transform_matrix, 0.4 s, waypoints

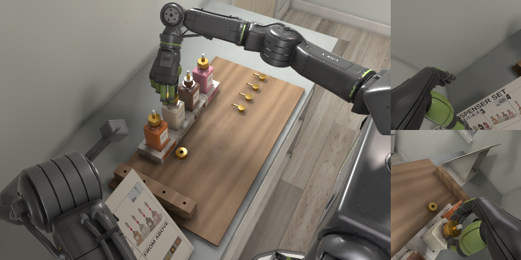R 594 -144 163, 0 1 -100, -28 96 1, 31, tips 16 25 124, 24 71 125, 6 71 124, -10 40 65, -21 39 59. L 467 357 411, 0 0 -100, -100 0 0, 96, tips 15 12 123, 21 -106 124, 4 -106 125, -13 -107 122, -28 -104 102. Base. Camera 158 455 920, 32 -54 -78, -86 -51 -1
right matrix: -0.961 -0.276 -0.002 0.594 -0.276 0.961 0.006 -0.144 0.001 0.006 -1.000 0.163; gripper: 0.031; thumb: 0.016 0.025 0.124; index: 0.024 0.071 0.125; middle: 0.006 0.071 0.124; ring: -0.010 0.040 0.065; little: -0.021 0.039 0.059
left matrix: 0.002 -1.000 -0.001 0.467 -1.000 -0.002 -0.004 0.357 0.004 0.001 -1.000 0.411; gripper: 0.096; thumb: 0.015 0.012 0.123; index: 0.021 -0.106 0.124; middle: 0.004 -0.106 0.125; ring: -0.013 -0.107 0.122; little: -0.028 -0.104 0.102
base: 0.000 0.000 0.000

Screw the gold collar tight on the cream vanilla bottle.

right matrix: -0.999 0.042 -0.007 0.594 0.042 0.999 0.000 -0.144 0.007 0.000 -1.000 0.163; gripper: 0.013; thumb: 0.017 0.046 0.118; index: 0.023 0.058 0.122; middle: 0.006 0.059 0.121; ring: -0.010 0.040 0.060; little: -0.021 0.039 0.055
left matrix: 0.001 -1.000 -0.001 0.467 -1.000 -0.001 -0.003 0.356 0.003 0.001 -1.000 0.411
